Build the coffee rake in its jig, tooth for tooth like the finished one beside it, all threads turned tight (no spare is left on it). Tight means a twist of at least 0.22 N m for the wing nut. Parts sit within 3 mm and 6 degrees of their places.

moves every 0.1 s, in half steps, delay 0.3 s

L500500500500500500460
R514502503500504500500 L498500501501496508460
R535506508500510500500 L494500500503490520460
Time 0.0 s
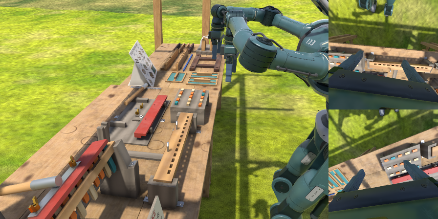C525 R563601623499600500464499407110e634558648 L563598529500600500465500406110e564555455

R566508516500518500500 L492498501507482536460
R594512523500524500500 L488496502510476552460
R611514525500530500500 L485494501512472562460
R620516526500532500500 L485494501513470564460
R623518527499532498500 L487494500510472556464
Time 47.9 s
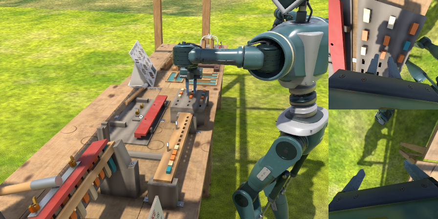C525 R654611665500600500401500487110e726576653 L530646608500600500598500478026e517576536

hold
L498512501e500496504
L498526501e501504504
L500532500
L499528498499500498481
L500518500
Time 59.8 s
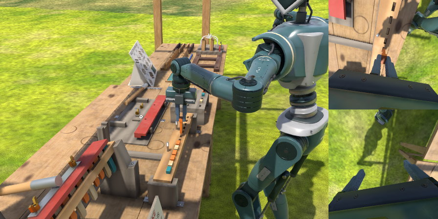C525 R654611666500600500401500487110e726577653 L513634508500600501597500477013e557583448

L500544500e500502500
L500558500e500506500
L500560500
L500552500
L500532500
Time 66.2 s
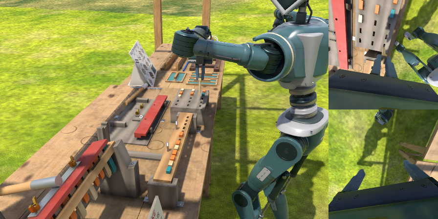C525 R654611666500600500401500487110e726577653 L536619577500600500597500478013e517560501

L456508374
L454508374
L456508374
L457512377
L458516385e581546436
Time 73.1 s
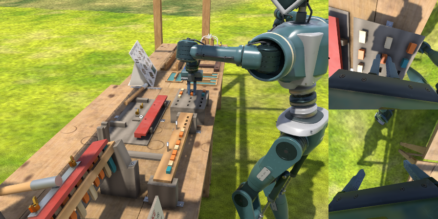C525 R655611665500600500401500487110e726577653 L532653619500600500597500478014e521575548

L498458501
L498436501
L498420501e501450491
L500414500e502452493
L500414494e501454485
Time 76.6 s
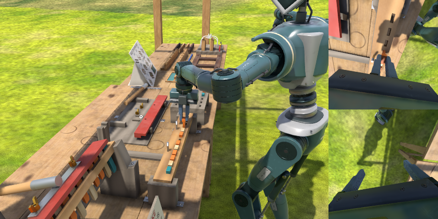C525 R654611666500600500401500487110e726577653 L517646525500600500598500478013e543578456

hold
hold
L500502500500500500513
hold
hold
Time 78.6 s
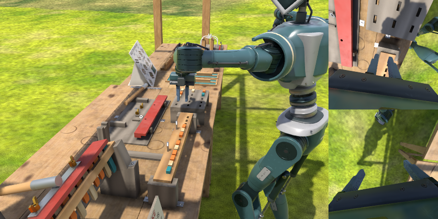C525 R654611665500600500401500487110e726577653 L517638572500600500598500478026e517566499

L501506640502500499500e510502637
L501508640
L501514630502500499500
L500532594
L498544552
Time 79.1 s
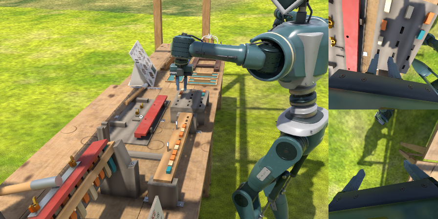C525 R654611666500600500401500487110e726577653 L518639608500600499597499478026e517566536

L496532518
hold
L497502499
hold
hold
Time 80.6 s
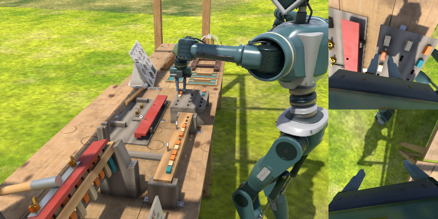C525 R654611666500600500401500487110e726577653 L518650622501600500597499477026e522574550

hold
hold
hold
L500498500
L500480500
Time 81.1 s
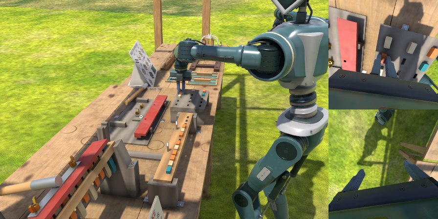C525 R654611666500600500401500487110e726577653 L518653622500600500597500477013e522575550

L500458500
L500436500
L500424500
L500414500
L502416493
L502428459
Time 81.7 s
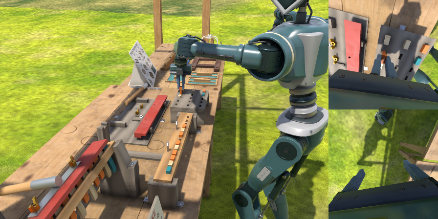C525 R654611666500600500401500487110e726577653 L518641622500600500597500477013e521569549

L500442419e478460417
L500470383e474470382
L501494363
L503508356
L501510357
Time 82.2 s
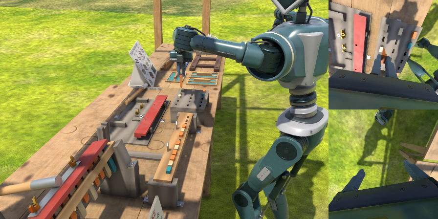C525 R654611666500600500401500487110e726577653 L518624603500600500597500477013e517559532

L501510357498500501500
L502510354
L502510354
L502510354
L501512357
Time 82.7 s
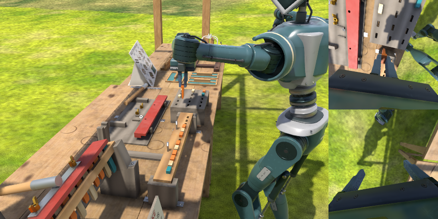C525 R654611666500600499401500487110e726577653 L518626569499600500597501477013e518563495

L501516363
L502532401
L501544444
L499534479
L500514494
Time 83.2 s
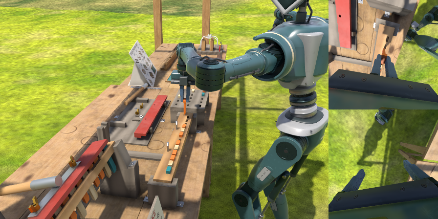C525 R655611665500600500401500487110e726577653 L519631534500600501597500477013e536575462

hold
hold
L497506499
L497514499500498500500
L499522498
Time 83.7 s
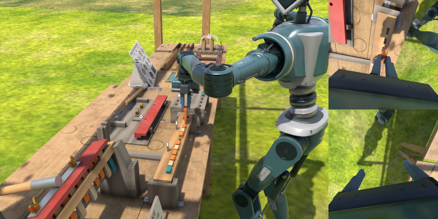C525 R654611665500600500401500487110e726577653 L519634533500600500597500477013e538576461

L500528500
L500544500
L500558500
L500560500
L500554500
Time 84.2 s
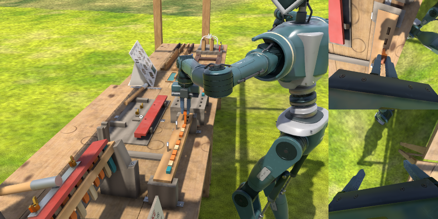C525 R654611666500600500401500487110e726577653 L519641533500600500598500478013e537577461

L500532500
hold
hold
hold
L500504500500500500513
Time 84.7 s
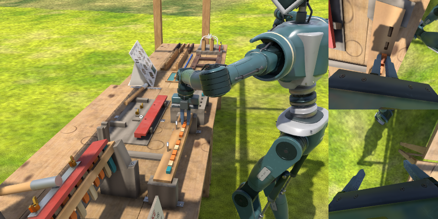C525 R655611666500600500401500487110e726577653 L519651533500600500598500478013e536577462

hold
hold
hold
L500492500
L500480500
L500462517
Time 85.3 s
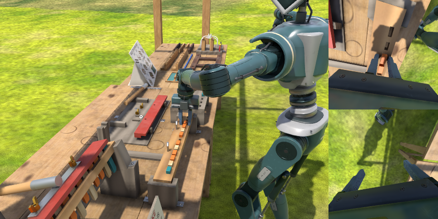C525 R654611666500600500401500487110e726577653 L519652533500600500598500478026e536577463

L500448547
Re501500502 L496454582e444470568
L494474611e427460602
L493492626e427460625
L495498632e438468634
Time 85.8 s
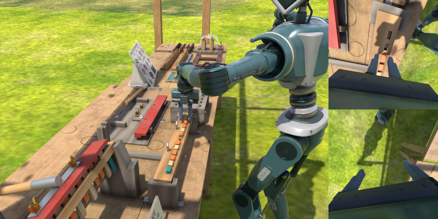C525 R655611665500600500401500487110e726577653 L519643539500600500598500478026e530574469

L495498632502500499500e454478630
L494496634e467482631
L494498630
L495498632
L495500632
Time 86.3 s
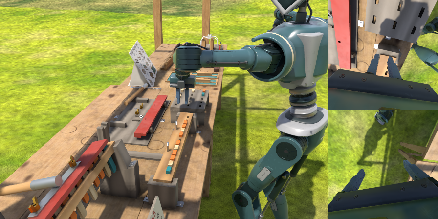C525 R654611666500600500401500487110e726577653 L517641572500600499598500478026e516566504

L496502627502502499500
L497514601
L497534561
L497536527
L496520508
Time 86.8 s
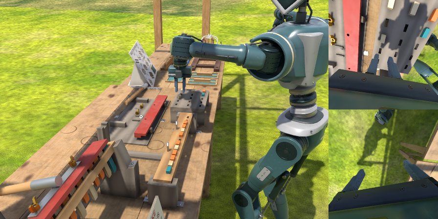C525 R654611666500600500401500487110e726577653 L516641606501600500597499477026e517568536

hold
L499500498
hold
L499508498
L499518496
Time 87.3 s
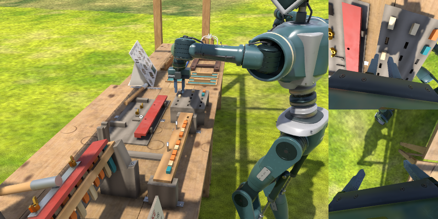C525 R654611666500600500401500487110e726577653 L515646611500600500597500477026e518571540

L499528496
L499530498
L502524499500500500482
hold
L500502500
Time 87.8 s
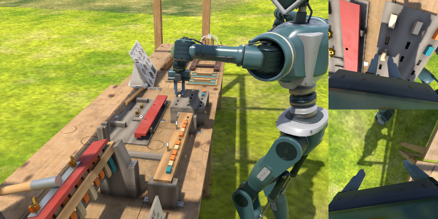C525 R654611666500600500401500487110e726577653 L515651611500600500597500477026e518573540

hold
hold
L500500500500498500495
L500486500
L500460500500500500500e500472494
L500432500
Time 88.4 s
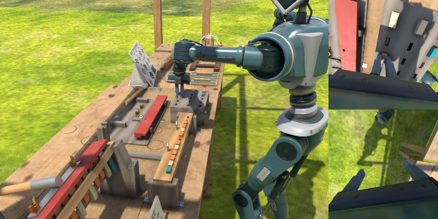C525 R654611666500600500401500487110e726577653 L515653611500600500597500477013e518574540

L500412500
L500402500
L500398500
L502408478
L506430440
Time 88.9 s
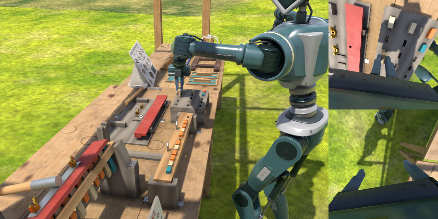C525 R654611666500600500401500487110e726577653 L515638611500600500597500478013e518564537

L507458404
L507486380
L509504367e500502368
L511512362
L511512362498500501500
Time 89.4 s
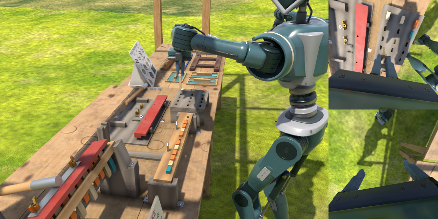C525 R654611666500600500401500487110e726577653 L516619597500600501597500478013e516558518

L511510362
L510512364
L512516364
L510526388
L504542430
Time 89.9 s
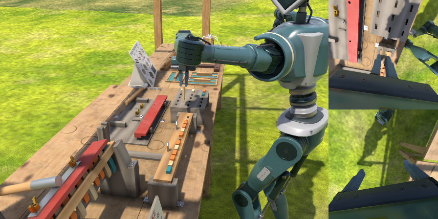C525 R654611666500600500401500487110e726577653 L519621561500600501597501478013e523565482

L501542468
hold
hold
L500500500
hold
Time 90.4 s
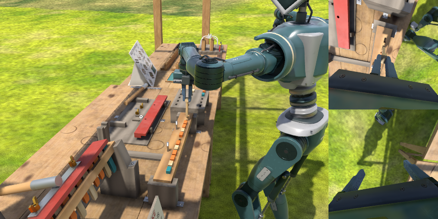C525 R654611666500600500401500487110e726577653 L521629541500600500597500478013e532573467

L500504500
L500510500
L498518501
L498524501
L500540500
L500566500
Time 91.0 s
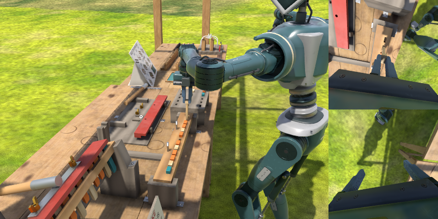C525 R654611666500600500401500487110e726577653 L521630541500600500597500478013e532573467

L500582500
L500584500
L500562500
L500530500
hold
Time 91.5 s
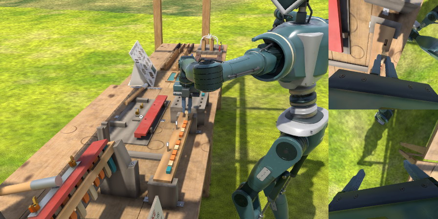C525 R654611666500600500401500487110e726577653 L521646541500600500597500478013e530575469

hold
hold
L500502500500502500513
hold
L500500500500500500500
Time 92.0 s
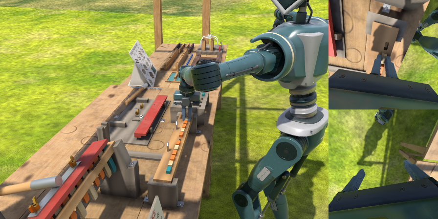C525 R655611666500600500401500487110e726577653 L521651541500600500597500478013e530575470

hold
L500492500
L498480501
L504462516e496488508
L516448543e478476534
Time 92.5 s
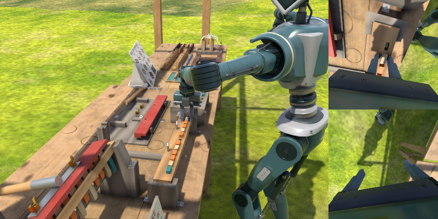C525 R654611666500600500401500487110e726577653 L521651541500600500597500477026e530575470

L528454577e455466570
L536476604e442464604
L542492621e442466632
L544498626e453472643
L546498626502500499500e468482644
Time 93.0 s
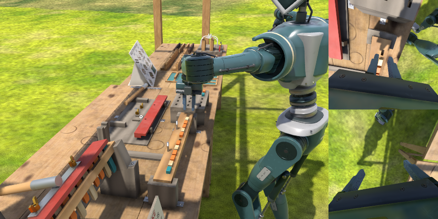C525 R655611665500600500401500487110e726577653 L527641558500600500597500477026e522569483

L546498624e483486638
L546498624
L544496626
L543498623
L542502621
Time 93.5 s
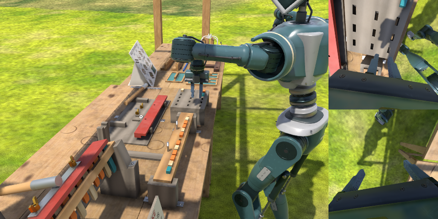C525 R654611665500600500401500487110e726577653 L537641588500600500597500477026e515564520

L535516596
L521532558502500499500
L507536525e511514530
Le503506509
L499504503
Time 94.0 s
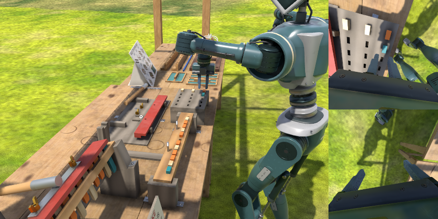C525 R655611666500600500401500487110e726577653 L547645615500600499597500477026e521567548

hold
hold
L497512499
L497526499
L499532498
L499528498500500500481
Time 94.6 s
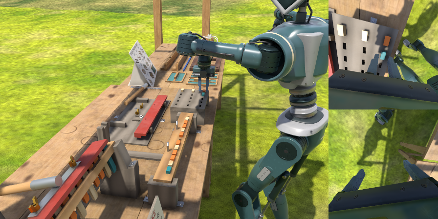C525 R654611666500600500401500487110e726577653 L547647615500600500597500477026e521569549

L500518500
hold
hold
L500496500
L500472500
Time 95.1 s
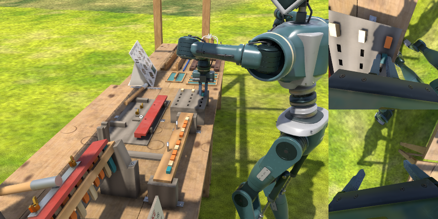C525 R655611665500600500401500487110e726577653 L547653615500600500597500477013e522572550

L500442500
L500414500
L499402498
L499394498
L497396492e504444482
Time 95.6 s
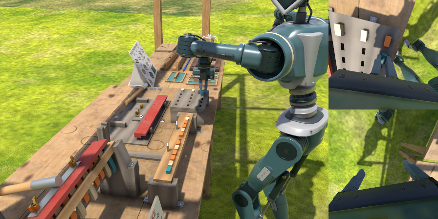C525 R654611666500600500401500487110e726577653 L547645615500600500597500478013e521566548

L489416464
L476438428
L461472395
L453496379
L450510371
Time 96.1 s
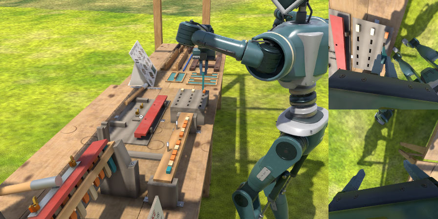C525 R655611666500600500401500487110e726577653 L545620610500600500597500477013e520555537

L451510373e499518360
L452510370
L452512370
L453514372
L456518380
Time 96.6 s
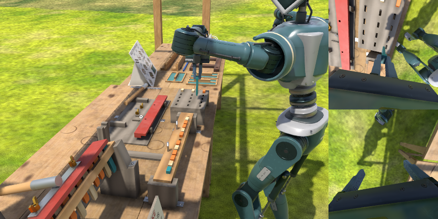C525 R654611666500600499401500487110e726577653 L533619578500600501597500477013e517559501

L469532416
L481544454
L492532484
L497512497
hold
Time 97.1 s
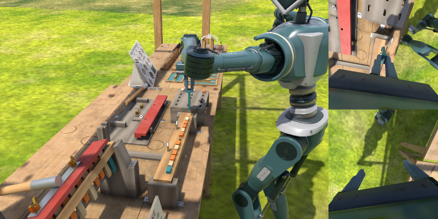C525 R655611665500600500401500487110e726577653 L523624550500600501597500477013e526569475

hold
L502506499
L504514499
L502520499
L500526500
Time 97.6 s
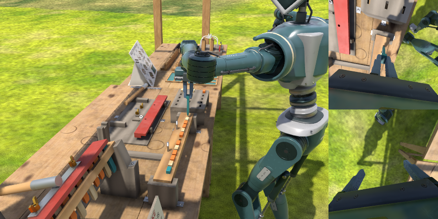C525 R654611666500600500401500487110e726577653 L523628549500600500597500477013e527570475

L500540500
L500554500
L500566500e494506513
L498574501500500500500e491506516
L498568501e491508516
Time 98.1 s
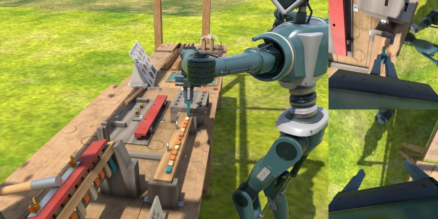C525 R654611666500600500401500487110e726577653 L523637549500600500597500477013e526572475

L500550500
L500526500
hold
hold
hold
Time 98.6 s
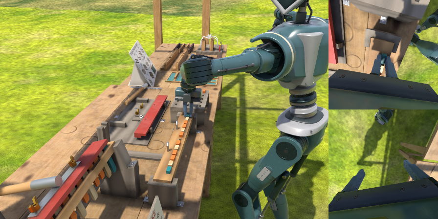C525 R654611666500600500401500487110e726577653 L523651549500600500597500477013e524573478

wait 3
L503498501
hold
hold
L500500500
L500500500500500500513
hold
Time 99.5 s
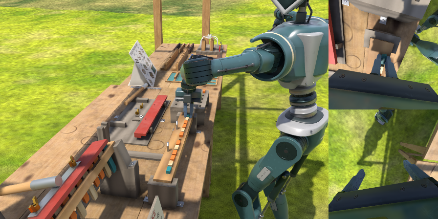C525 R654611666500600500401500487110e726577653 L523651549500600500597500477013e524573478

hold
hold
L500498500
L500480500
L500458506
L504444535
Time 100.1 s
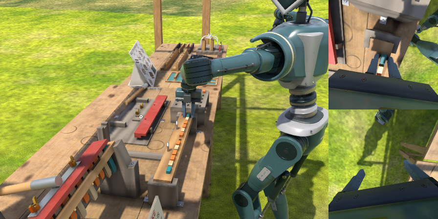C525 R654611666500600500401500487110e726577653 L523651549500600500597500477026e524573478

L511446571
L515466605e455466610
L518488623
L520500631
L522502630
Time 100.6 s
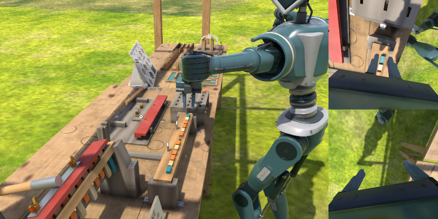C525 R654611665500600500401500487110e726577653 L525640559500600500597500477026e519568490

L521502633
L519500632
L519502632e518498630
L519502632
L517504628500500500500
